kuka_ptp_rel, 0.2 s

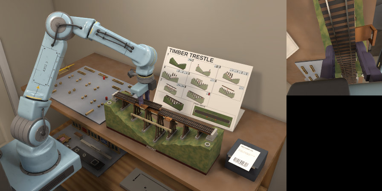R joints -10 30 -61 103 8 73 6, 449 -263 183, 1 -4 -100, -100 -6 0, 33. Torso joints 512. Base. Camera -320 -878 851, 64 53 -55, 63 -78 -2

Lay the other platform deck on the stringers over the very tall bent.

PTP_REL {A1 0.38, A2 0.33, A3 0.34, A4 0.48, A5 0.70, A6 -0.85, A7 -0.19}
GRIP(23.0)
